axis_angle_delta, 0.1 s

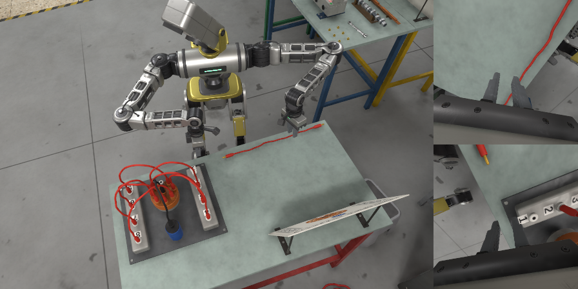R 377 -108 111, 11 -7 -99, 99 9 10, 24. L 341 322 118, 12 6 -99, -89 -43 -13, 24. Base. Camera 1141 -18 1275, -56 0 -83, 9 99 -7

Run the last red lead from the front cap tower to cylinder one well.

right position: -0.7 3.8 -1.0; rotation: -0.95 0.09 0.31 6.4
left position: -2.3 5.0 -1.4; rotation: 0.73 0.57 -0.37 8.1
